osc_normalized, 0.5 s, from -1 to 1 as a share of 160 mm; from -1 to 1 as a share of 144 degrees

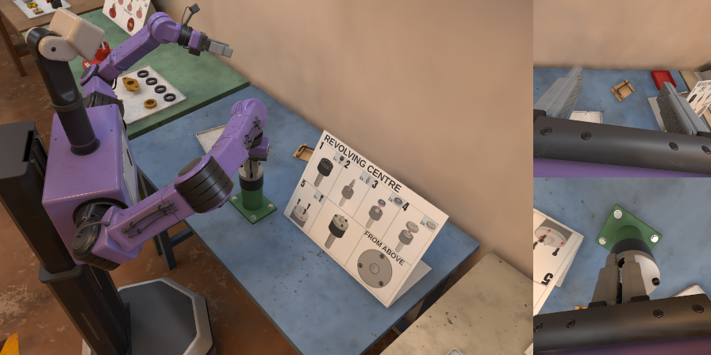R 458 1 978, 0 0 -100, -92 38 0, 9. L 472 400 1153, 90 -18 -39, -3 -93 35, 94. Base. Camera 282 -899 1883, 17 68 -71, 97 -25 -1

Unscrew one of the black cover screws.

[0.002, 0.001, -0.001, 0.000, 0.000, 0.304, 1.00, 0.000, 0.000, 0.000, 0.000, 0.000, 0.000, -1.00, 0.000, 0.000, 0.000]
